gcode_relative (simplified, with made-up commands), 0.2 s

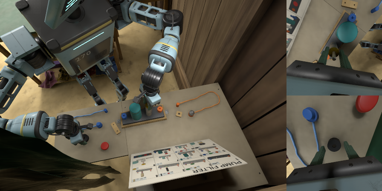R 402 -312 34, 0 -1 -100, 96 -27 1, 60. L 533 45 150, -2 -15 -99, -99 17 -1, 33. Base. Camera 813 -169 889, -40 27 -87, 65 76 -6

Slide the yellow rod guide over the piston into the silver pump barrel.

T1 G91 G1 X0.0 Y0.0 Z-7.0
T2 G91 G1 X0.0 Y0.0 Z0.0 A0.0 B0.0 C0.0 S44.3
